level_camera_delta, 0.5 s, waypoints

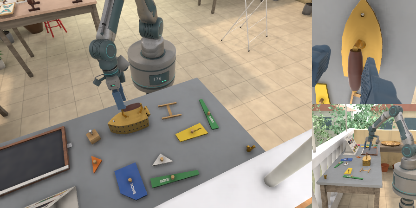R -183 608 571, 12 99 -10, -13 12 98, 48. Base. Camera 793, -3 75 66, 100 4 0

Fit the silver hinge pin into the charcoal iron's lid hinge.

R470495485495590478484
